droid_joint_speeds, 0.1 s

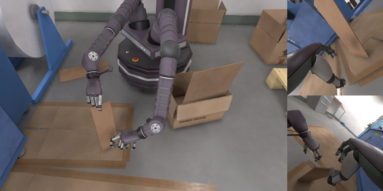R joints -43 103 -51 22 -92 -38 113, 649 443 349, 11 25 -96, 36 89 27, 27, tips 15 11 122, 15 72 122, 6 35 80, -9 32 71, -22 32 63. L joints 53 69 -4 64 -107 -50 26, 617 590 141, 36 -3 -93, -77 56 -31, 86, tips 15 5 140, 24 -96 141, 6 -96 141, -9 -32 70, -22 -31 63. Torso joints 7. Camera 822 1099 1081, -39 -59 -71, -84 55 0

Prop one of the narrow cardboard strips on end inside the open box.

[0.00, 0.00, 0.03, 0.01, -0.02, 0.01, -0.01, 0.74, 0.000, 0.000, 0.000, 0.000, 0.000, 0.000, 0.000, 0.000, 0.000, 0.000, 0.000, 0.000, 0.000, 0.000, 0.000, -0.03, -0.59, 0.00, 0.57, -0.32, -0.06, -0.47, 0.43, 0.000, -0.013, 0.002, 0.000, 0.030, 0.000, 0.000, 0.027, 0.000, 0.000, 0.000, 0.000, 0.000, 0.000, 0.000, 0.002]
